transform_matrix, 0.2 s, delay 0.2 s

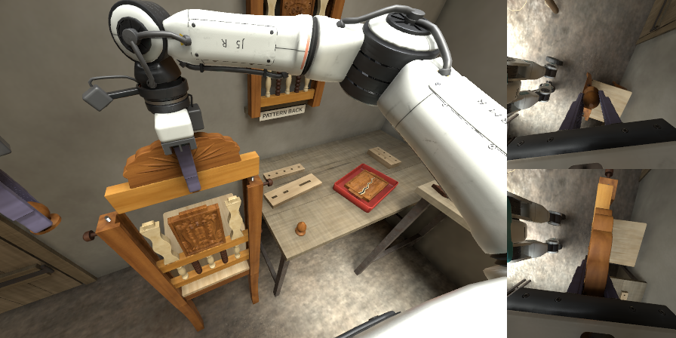R 462 -3 410, -1 0 -100, 100 4 -1, 23. L 463 270 412, 0 -1 -100, 87 49 0, 35. Base. Head -20 41. Camera 149 -29 695, 70 -26 -66, -34 -94 0
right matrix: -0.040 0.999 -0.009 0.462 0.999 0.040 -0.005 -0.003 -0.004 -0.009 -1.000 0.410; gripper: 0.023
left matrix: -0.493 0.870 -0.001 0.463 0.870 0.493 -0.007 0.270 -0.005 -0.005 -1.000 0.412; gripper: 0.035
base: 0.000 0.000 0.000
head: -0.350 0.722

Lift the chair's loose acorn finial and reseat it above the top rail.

right matrix: -0.040 0.999 -0.001 0.471 0.999 0.040 0.000 0.019 0.000 -0.001 -1.000 0.390; gripper: 0.014
left matrix: -0.493 0.870 -0.001 0.463 0.870 0.493 -0.008 0.269 -0.007 -0.005 -1.000 0.413; gripper: 0.024
